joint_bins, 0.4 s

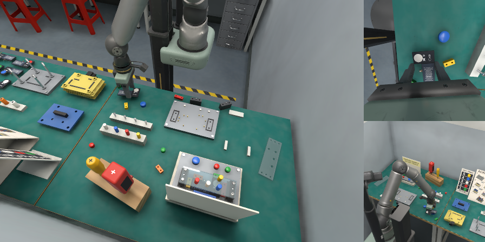R joints 90 35 -34 123 37 32 19, -164 -365 854, 0 0 -100, 17 -99 0, 53. Torso joints 520. Base. Camera 184 -849 1440, -11 55 -83, 97 26 4

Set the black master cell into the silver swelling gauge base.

82 120 120 137 128 128 175 55 128 128 128 128
